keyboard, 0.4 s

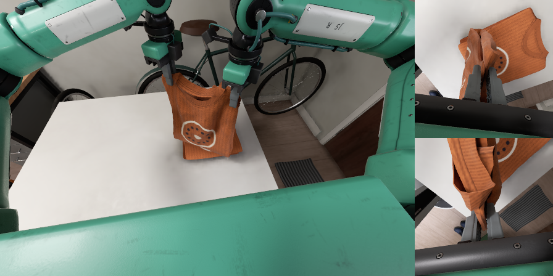R 77 292 322, 0 100 -1, 44 0 90, 10. L -114 290 417, 0 100 0, 44 0 90, 9. Base. Head -9 56. Camera 648, 0 83 56, 100 0 0

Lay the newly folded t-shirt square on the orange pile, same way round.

R> d27 f1 w4 q12 x4 L> d14 f1 s37 q12 x4
